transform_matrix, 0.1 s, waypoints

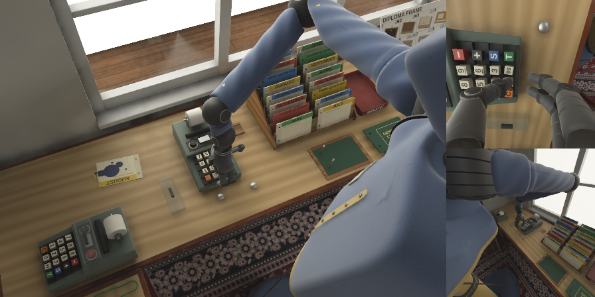R 564 -124 94, 0 0 -100, -87 49 0, 28, tips 0 -27 179, 15 23 178, -15 23 178. Base. Camera 177 454 1357, 30 -45 -84, -80 -60 3
matrix: -0.487 -0.874 0.003 0.564 -0.874 0.487 -0.001 -0.124 -0.001 -0.003 -1.000 0.094; gripper: 0.028; thumb: 0.000 -0.027 0.179; index: 0.015 0.023 0.178; middle: -0.015 0.023 0.178
base: 0.000 0.000 0.000

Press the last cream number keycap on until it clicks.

matrix: -0.492 -0.871 -0.002 0.555 -0.871 0.492 0.004 -0.139 -0.003 0.004 -1.000 0.091; gripper: 0.026; thumb: 0.000 -0.025 0.177; index: 0.015 0.024 0.178
base: 0.000 0.000 0.001
